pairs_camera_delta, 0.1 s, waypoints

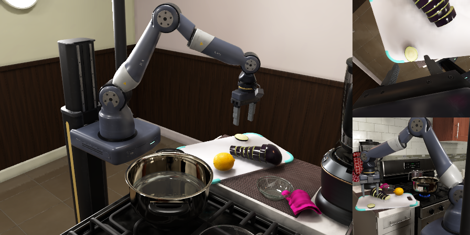R 261 9 1255, -2 92 38, -81 21 -55, 69. Camera 579, 2 -92 -38

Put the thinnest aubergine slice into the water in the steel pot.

position x=+1 y=+11 z=+5 rotation rx=+0.0 ry=+1.7 rz=+0.4 grip=+1
